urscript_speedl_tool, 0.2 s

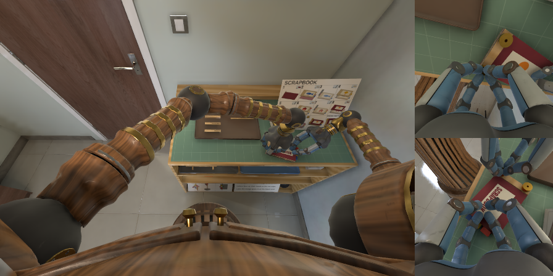R 480 806 385, -71 65 -27, 17 54 83, 15, tips 0 -18 179, 18 -1 179, -2 16 178, -17 2 178. L 346 803 390, 0 100 0, 56 0 83, 7, tips 0 12 175, 15 -1 177, -1 -14 176, -15 2 177. Base. Camera 849, 0 87 50, 100 0 0

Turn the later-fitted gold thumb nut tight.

speedl(in_tool([0.000, 0.000, 0.000, 0.00, 0.00, 0.00]), a=5) # right
rq_move(220) # right
set_thumb([0.000, 0.000, 0.000]) # right
set_index([0.000, 0.000, 0.000]) # right
set_middle([0.005, 0.004, 0.001]) # right
set_ring([0.000, -0.005, 0.004]) # right
speedl(in_tool([0.000, 0.000, 0.000, 0.01, 0.02, 1.80]), a=5) # left
rq_move(255) # left
set_thumb([0.000, 0.000, 0.000]) # left
set_index([0.000, 0.000, 0.000]) # left
set_middle([0.000, 0.000, 0.000]) # left
set_ring([0.000, 0.000, 0.000]) # left
set_base([0.000, 0.000, 0.00])
